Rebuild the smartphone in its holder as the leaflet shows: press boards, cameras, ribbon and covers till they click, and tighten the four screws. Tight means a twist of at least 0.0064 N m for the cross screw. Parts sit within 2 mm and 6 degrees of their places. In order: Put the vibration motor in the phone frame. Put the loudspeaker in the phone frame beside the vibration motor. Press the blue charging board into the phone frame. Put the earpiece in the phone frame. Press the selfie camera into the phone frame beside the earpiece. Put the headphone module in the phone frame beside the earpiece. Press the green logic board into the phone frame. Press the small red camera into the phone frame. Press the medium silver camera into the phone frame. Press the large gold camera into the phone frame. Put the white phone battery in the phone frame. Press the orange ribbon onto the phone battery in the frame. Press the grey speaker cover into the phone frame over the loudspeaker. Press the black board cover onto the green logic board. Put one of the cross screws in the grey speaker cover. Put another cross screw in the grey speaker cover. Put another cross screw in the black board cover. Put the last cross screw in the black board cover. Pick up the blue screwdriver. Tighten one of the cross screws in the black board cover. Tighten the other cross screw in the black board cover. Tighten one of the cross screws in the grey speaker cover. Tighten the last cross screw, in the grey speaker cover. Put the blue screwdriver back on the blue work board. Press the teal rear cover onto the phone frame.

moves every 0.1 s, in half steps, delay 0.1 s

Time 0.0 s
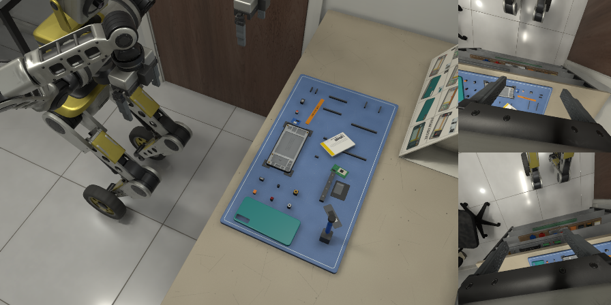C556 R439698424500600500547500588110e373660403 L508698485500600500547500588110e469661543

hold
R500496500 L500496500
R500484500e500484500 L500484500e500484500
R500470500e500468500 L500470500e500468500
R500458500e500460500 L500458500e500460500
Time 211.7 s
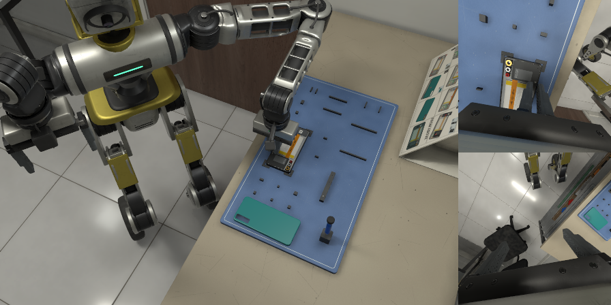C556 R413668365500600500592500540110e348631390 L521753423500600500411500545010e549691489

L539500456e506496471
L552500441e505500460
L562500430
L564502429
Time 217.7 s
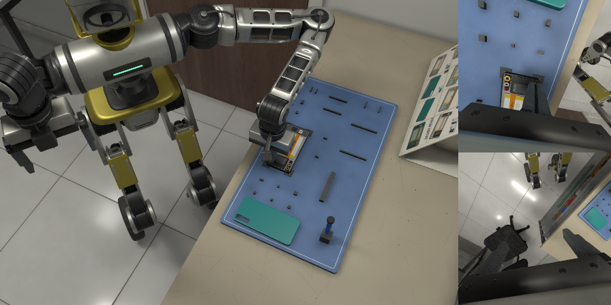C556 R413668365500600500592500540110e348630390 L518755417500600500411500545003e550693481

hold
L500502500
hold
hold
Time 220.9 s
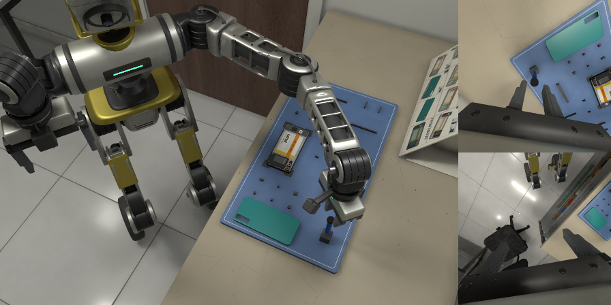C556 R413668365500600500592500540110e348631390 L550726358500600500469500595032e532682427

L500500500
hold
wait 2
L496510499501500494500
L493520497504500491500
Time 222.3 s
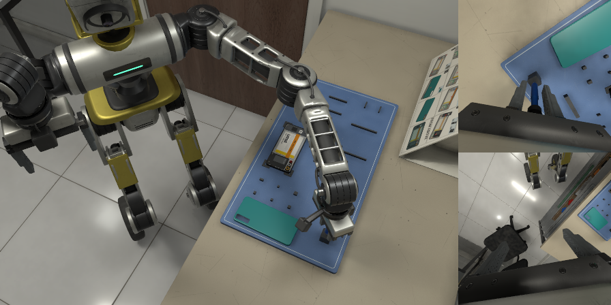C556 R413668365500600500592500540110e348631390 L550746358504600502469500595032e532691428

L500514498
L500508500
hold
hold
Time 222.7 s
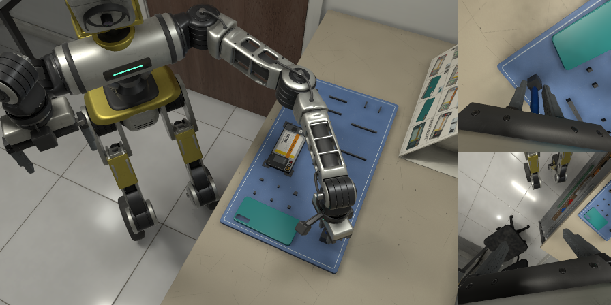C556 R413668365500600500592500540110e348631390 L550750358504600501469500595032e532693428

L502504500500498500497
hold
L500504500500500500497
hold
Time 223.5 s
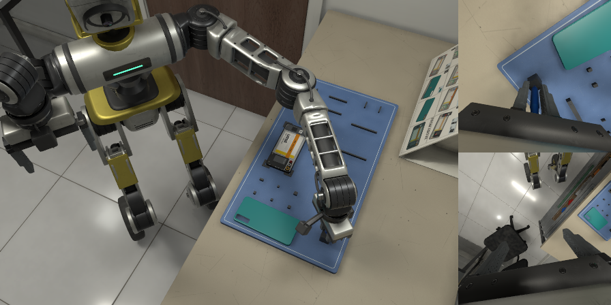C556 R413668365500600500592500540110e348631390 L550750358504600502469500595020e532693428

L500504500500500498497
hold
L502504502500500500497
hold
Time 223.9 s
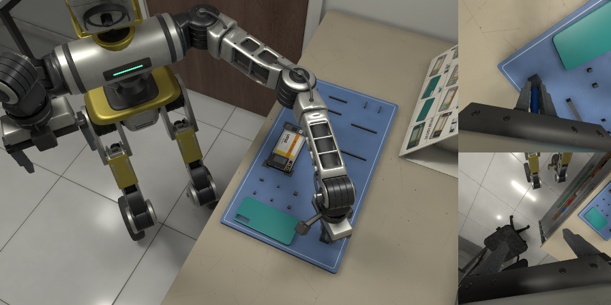C556 R413668365500600500592500540110e348631390 L550750358505600501469500595014e532693428

L500504500502500500497
L500504500
L500504500500500500497
hold
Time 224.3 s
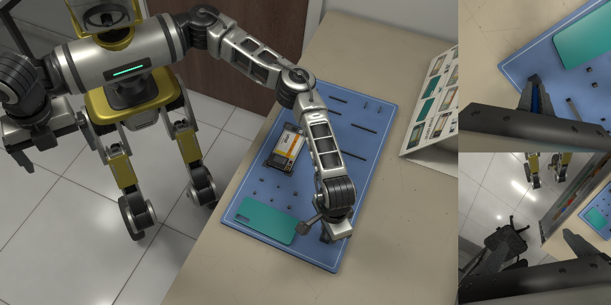C556 R413668365500600500592500540110e348631390 L550750358505600502469500595012e532693428

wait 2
L500496500
L500488500
L498474500
L498464500
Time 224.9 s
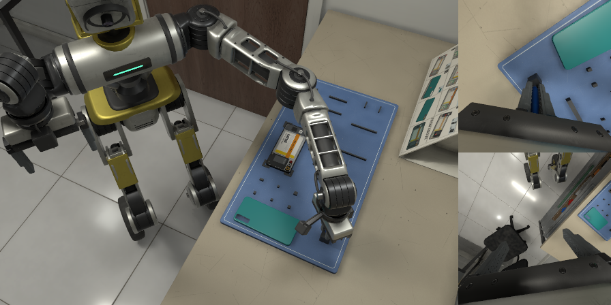C556 R413668365500600500592500540110e348631390 L550749358505600502469500595012e532693428

L498462500
L498468502500496500500
L492482513500478500500
L485496526500458500500
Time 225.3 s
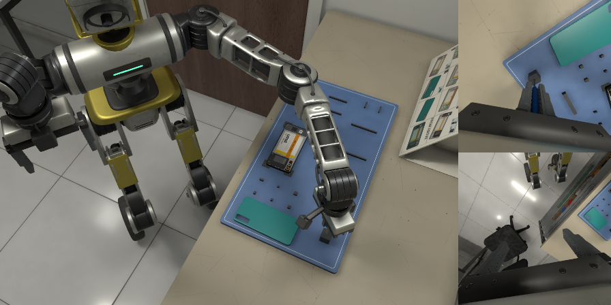C556 R413668365500600500592500540110e348631390 L550741358505600501468500595012e533689428

L478504541500436502500
L472506550500418502500
L470504553500410502500
L470500553500408502500
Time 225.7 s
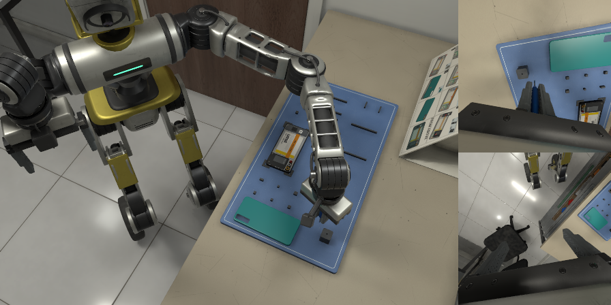C556 R413668365500600500592500540110e348631390 L545741366503600503429500570012e539691437

L470500553498408502500
L469500555500408500500
L469500555500410502500
L470500553500410502500
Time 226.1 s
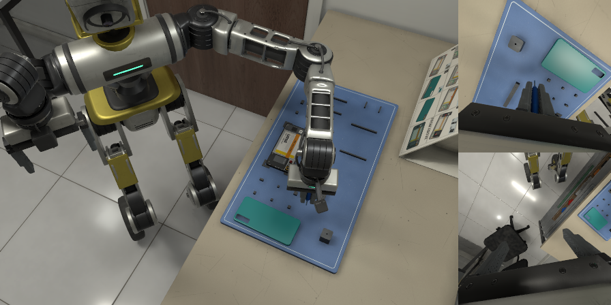C556 R413668365500600500592500540110e348631390 L538741379501600503400501507012e545693449

L470500553500408500500
L470500553500408500500e513492547
L470502553500410500500e512492547
L470500553500410500500
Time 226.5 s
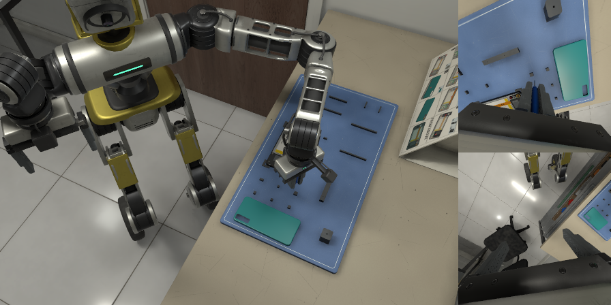C556 R413668365500600500592500540110e348631390 L531741391499600502419500442012e548693460

L470500553500408500500
L470500553500408500500
L470500553500410500500
L472502552500412498500
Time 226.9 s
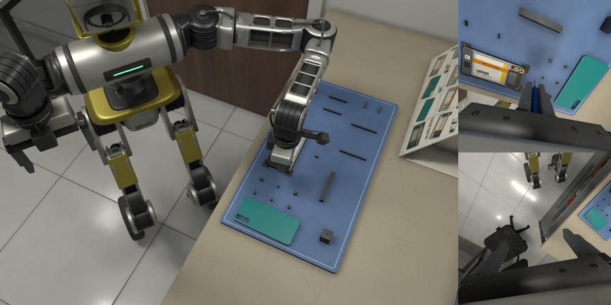C556 R413668365500600500592500540110e348631390 L524741403499600500475500403012e550692470

L475512544502422500500
L479522537502436500500
L485524526500456500500
L491518515500474500500
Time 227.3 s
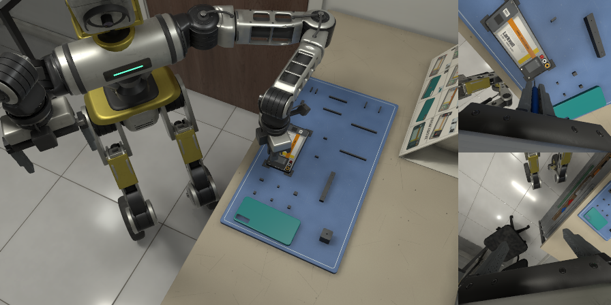C556 R413668365500600500592500540110e348631390 L519744413500600500533500406012e550693478

L497510507502488500500
L497506504502496500500
hold
L500500500
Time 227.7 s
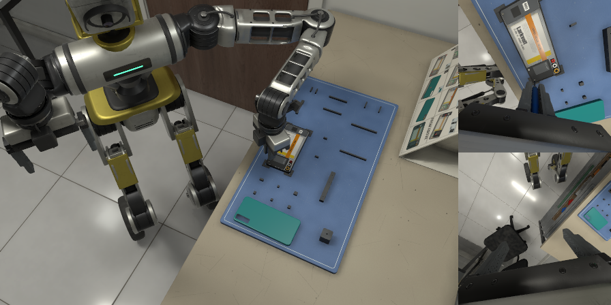C556 R413668365500600500592500540110e348631390 L518747415500600500545500411012e550693479

hold
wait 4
L500502500
L498506498
L498508500
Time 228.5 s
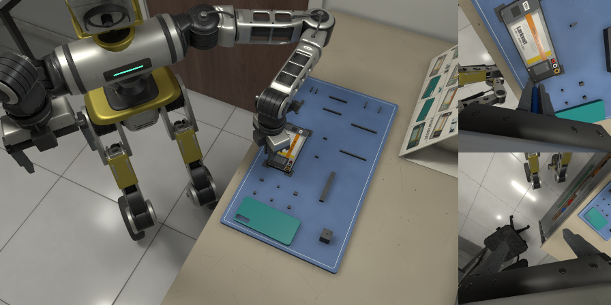C556 R413668365500600500592500540110e348631390 L518747415500600500545500411012e550693479

L500506500500508500500
L500506502500548500500
L500506502500590500500
L500506500500610500500e500496500
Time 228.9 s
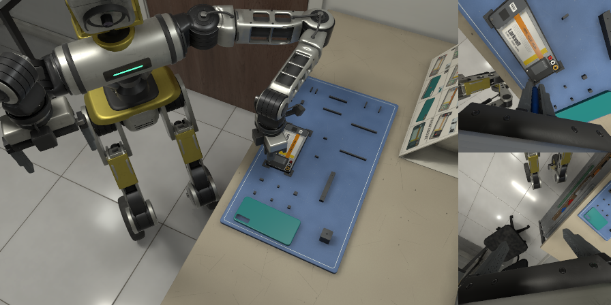C556 R413668365500600500592500540110e348631390 L517748415500600500521500402012e550693479

L500506500500614500500
L500506500500614500500
L500506500500614500500
L500506500500616500500
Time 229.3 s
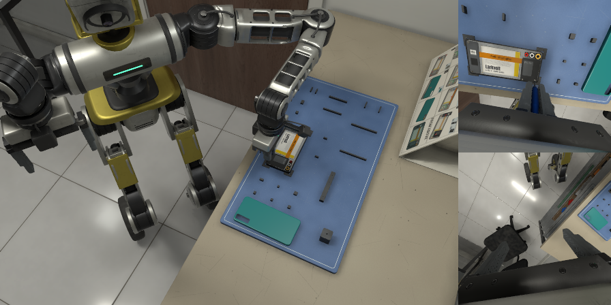C556 R413668365500600500592500540110e348631390 L517748415501600500440500420012e550693479

L500506500500616500500
L500506500500614502500e498494498
L500506500502614502500
L500506500500614500500
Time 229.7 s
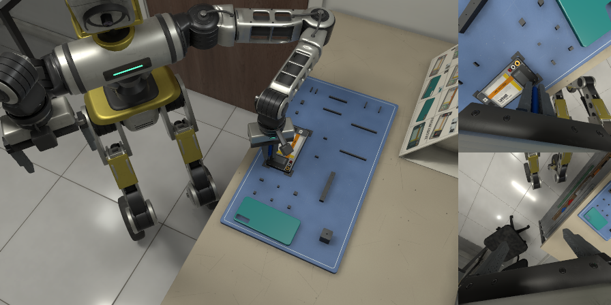C556 R413668365500600500592500540110e348631390 L518748415500600500400500495012e550692480

L500506500500614500500
L500506500500616500500
L500506500500616502500
L498506500500614502500
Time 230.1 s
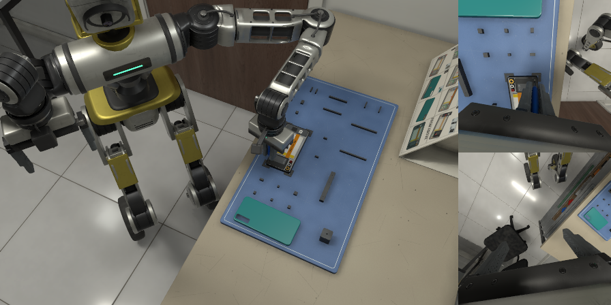C556 R413668365500600500592500540110e348631390 L518748415501600500432501573012e550692479

L498506500502614500500e501498496
L498504500502616500500
L500504500500614500500
L500506500500614502500
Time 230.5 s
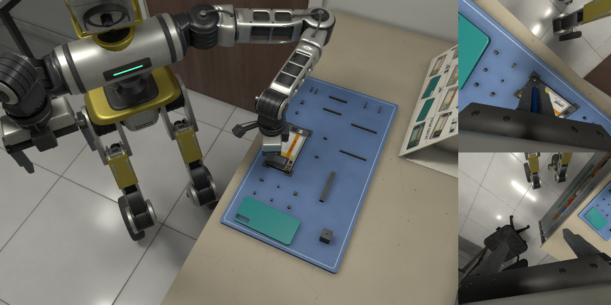C556 R413668365500600500592500540110e348631390 L518748415500600500512500599012e550692479

L500504500502616500500
L498504500502614500500e502492498
L500504500500614500500
L500504502500614500500
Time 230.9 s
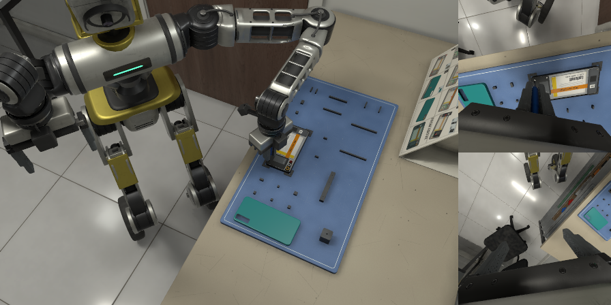C556 R413668365500600500592500540110e348631390 L518748415500600500583500555012e550691479

L500504500500606500500
L500504500500566500500
L500504500500524500500
hold
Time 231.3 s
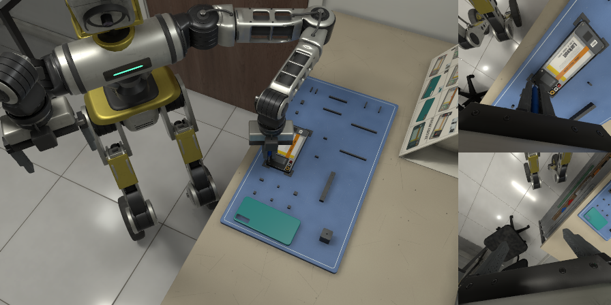C556 R413668365500600500592500540110e348631390 L518748415500600500600500497012e550691479

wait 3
L500500500
L500496500500492500500
L500496500500452500500
L500498500500408500500
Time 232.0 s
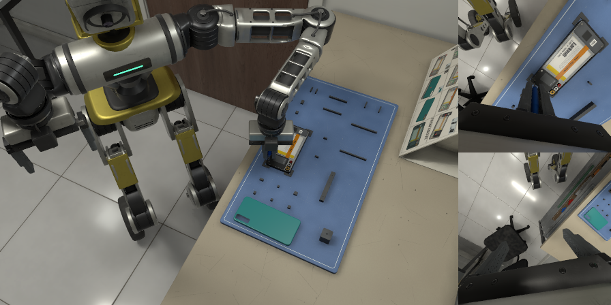C556 R413668365500600500592500540110e348631390 L518747415500600500600500498012e550691479

L500500500500388502500
L500500500500384502500
L500498500500386500500
L500500500500386500500e499496496
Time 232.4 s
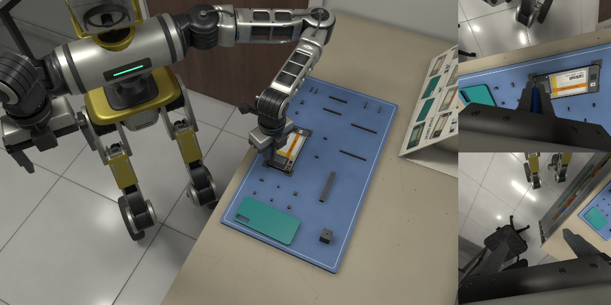C556 R413668365500600500592500540110e348631390 L518747415500600500572500570012e550692480

L500500500500386500500
L500500500500384500500
L500500500500384500500
L500500500500386500500
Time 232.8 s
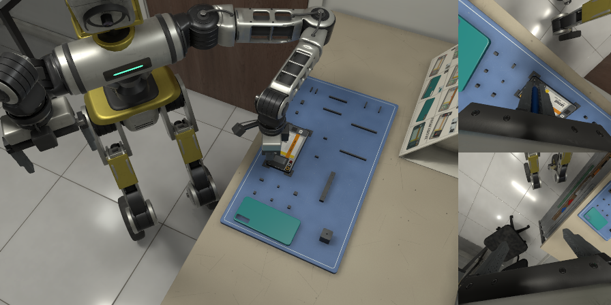C556 R413668365500600500592500540110e348631390 L518747415500600500492500600012e550692479

L500500500500386500500
L500500500500386500500e502494502
L500500500500384500500
L500500500500384500500
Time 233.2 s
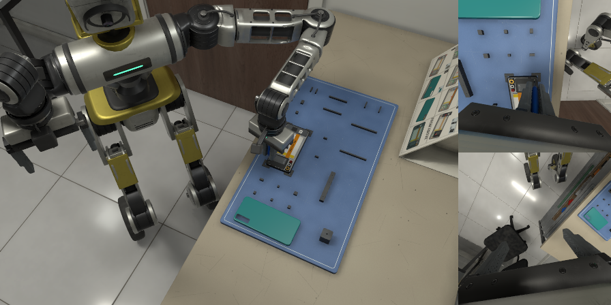C556 R413668365500600500592500540110e348631390 L518747415500600500418500557012e550692479

L500500500500386500500
L500500500500386500500
L500500500500386500500
L500500500500384500500
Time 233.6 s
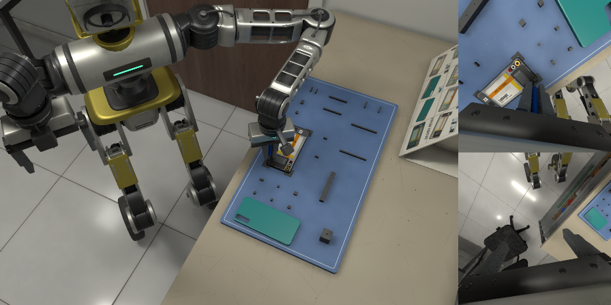C556 R413668365500600500592500540110e348631390 L518747415500600500404500473012e550692479

L498500500500384500500
L498500500500386500500e500494498
L500500500500386500500
L500500500500384500500
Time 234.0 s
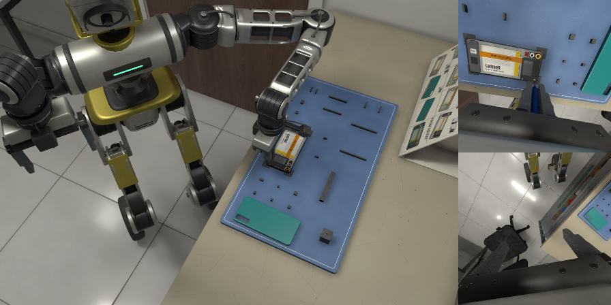C556 R413668365500600500592500540110e348631390 L517747415500600500460500408012e550692479

L500500500502384500500
L500500500500394500500
L500504500500434500500
L500508502500486500500
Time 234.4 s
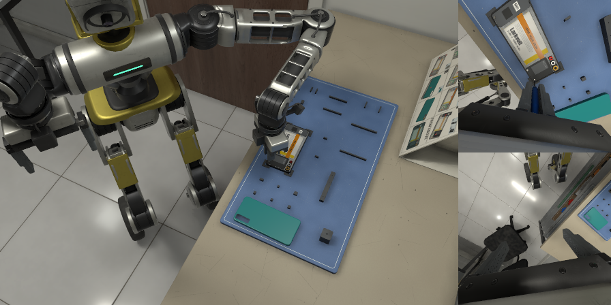C556 R413668365500600500592500540110e348631390 L517747415500600500543500410012e550693479

L500506500500546500500
L500506500500594500500
L500506500500614500500
L500506500500616500500e500492498
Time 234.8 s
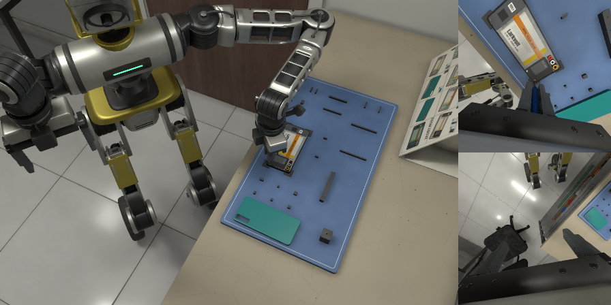C556 R413668365500600500592500540110e348631390 L517748415500600500519500402012e550693479

L500506500500616500500
L500506500500618500500
L500506500500618500500
L500506500500618500500
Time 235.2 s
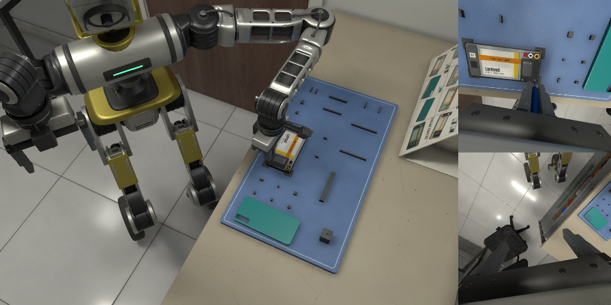C556 R413668365500600500592500540110e348631390 L517748415500600500436500423012e550692479

L500506500500618500500
L500506500500618500500
L500506500500618500500
L498506500500618502500
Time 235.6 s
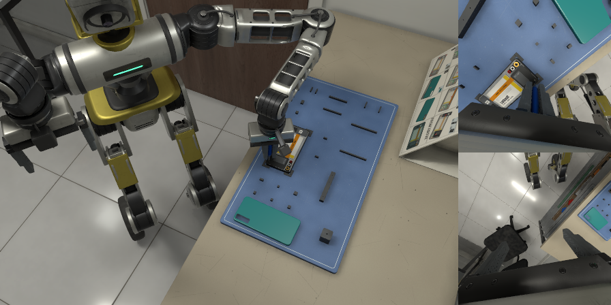C556 R413668365500600500592500540110e348631390 L518748415501600500400501501012e550692479

L498504500500616502500e500492500
L500506500500616500500
L500504500500618500500
L500504500502618500500
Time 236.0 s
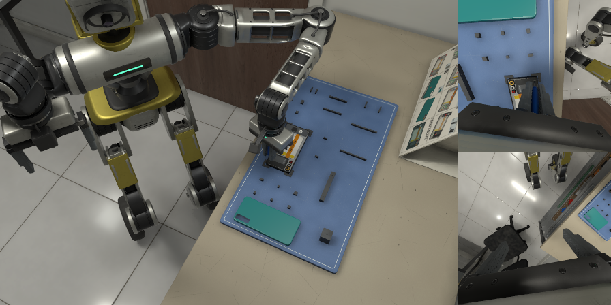C556 R413668365500600500592500540110e348631390 L518748415500600500437501578012e550692479

L500504500502618500500
L500504500500616502500
L500504500500616502500
L498504500500618500500
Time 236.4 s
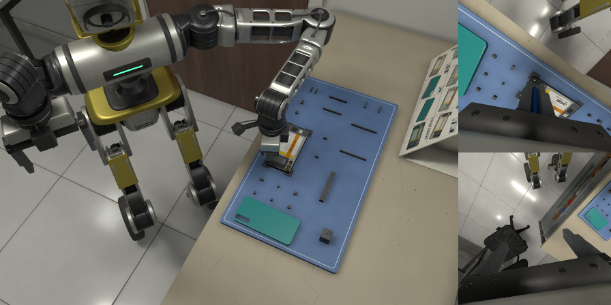C556 R413668365500600500592500540110e348631390 L518748415500600500520500598012e550692479

L498504500500618500500
L498504500500618500500e500494498
L498504500502618500500
L500504500502608500500
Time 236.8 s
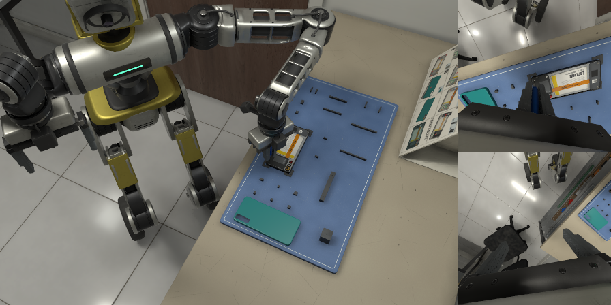C556 R413668365500600500592500540110e348631390 L518748415500600500589500546012e550692479

L500504500500568502500
hold
hold
L498504500500502500500
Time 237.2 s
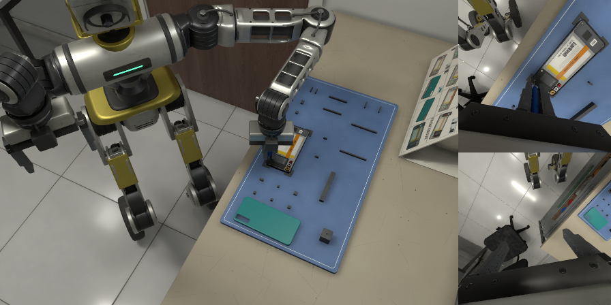C556 R413668365500600500592500540110e348631390 L518748415500600500600500496012e550691479

hold
hold
L500500500
L500496500500492500500
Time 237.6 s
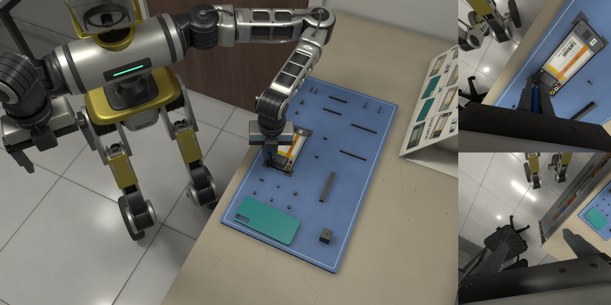C556 R413668365500600500592500540110e348631390 L518748415500600500600500496012e550691479

L500494500500452500500
L500496500500408500500
L500500500500388500500
L500500500500386500500
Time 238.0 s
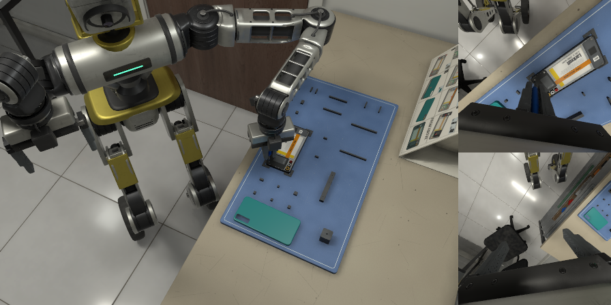C556 R413668365500600500592500540110e348631390 L518747415500600500595500532012e550692479

L500500500500386500500e500496500
L500500500500384500500
L500500500500384500500
L500500500500386500500
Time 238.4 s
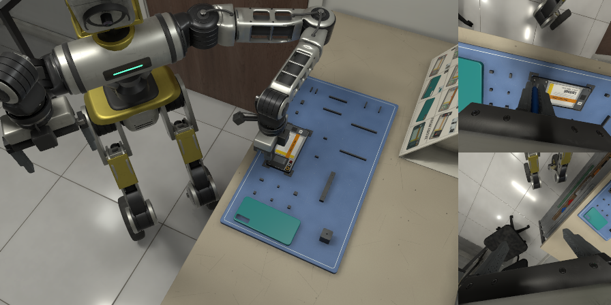C556 R413668365500600500592500540110e348630390 L518747415500600500535500593012e550691479

L500500500500386500500
L500500500498384500500
L500500500498384500500e501494504
L500500502500386500500
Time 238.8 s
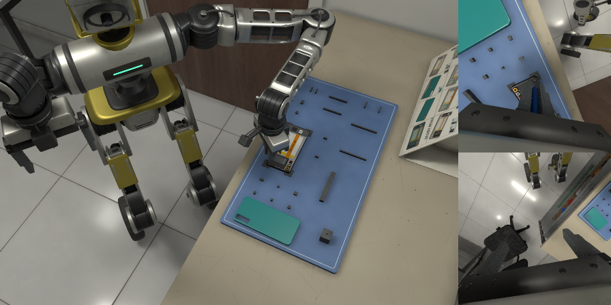C556 R413668365500600500592500540110e348630390 L518747415500600500450500587012e550692479

L500498500500386500500
L500500500500386500500
L500500500500384500500
L500500500500384500500
